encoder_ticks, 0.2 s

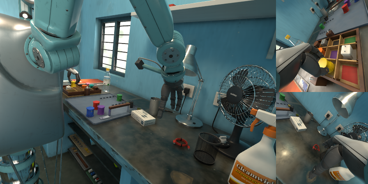R joints 24 147 -57 127 -1 15 118, 302 -500 206, 0 0 -100, 100 0 0, 96, tips 15 -12 123, 21 106 124, 4 106 125. L joints 48 65 -34 71 103 -72 -63, 505 461 74, 4 -2 -100, -60 80 -4, 30, tips 14 -24 124, 22 -68 125, 4 -69 125. Torso joints 329. Base. Camera -135 -672 376, 79 56 -25, 60 -79 13
2317,3717,1403,3489,2040,2222,3391,96,15,-12,123,21,106,124,4,106,125,2590,2790,1666,2851,3219,1229,1336,30,14,-24,124,22,-68,125,4,-69,125,329,0,0,2048

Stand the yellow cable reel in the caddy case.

2317,3717,1403,3489,2040,2222,3391,96,15,-12,123,21,106,124,4,106,125,2569,2778,1665,2836,3215,1250,1315,15,16,-49,117,20,-51,120,5,-61,122,329,0,0,2048
